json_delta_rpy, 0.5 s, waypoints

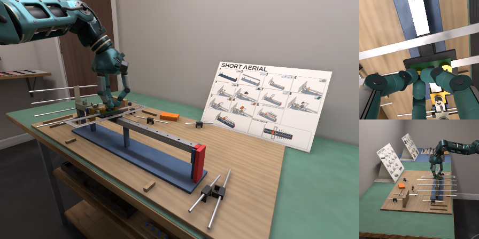R 573 106 144, 0 1 -100, -73 68 1, 4, tips 0 -10 152, 9 5 152, -9 5 152. Base. Camera 244 -362 315, 78 50 -38, 56 -83 5

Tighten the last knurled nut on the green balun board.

{"arm": {"position": {"x": 0.5, "y": -0.5, "z": -3.2}, "rotation": {"roll": -0.4, "pitch": 0.1, "yaw": -58.5}, "grip": 0.04, "thumb": {"thumb_x": 0.0, "thumb_y": -0.5, "thumb_z": 0.4}, "index": {"index_x": -0.3, "index_y": 0.4, "index_z": 0.0}, "middle": {"middle_x": -0.8, "middle_y": 0.6, "middle_z": 0.8}}}
